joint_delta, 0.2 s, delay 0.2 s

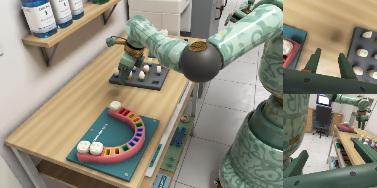R joints 10 46 -24 124 -79 72 -123, 304 -84 136, -18 98 -10, 89 20 41, 110. L joints 58 75 -53 105 -144 89 26, 513 462 99, 33 15 -93, 39 -92 0, 42. Torso joints 268. Camera -36 970 589, 54 -58 -61, -77 -64 -7

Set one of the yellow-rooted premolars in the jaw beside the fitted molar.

R500500500500500500500500 L559371463477403589518500
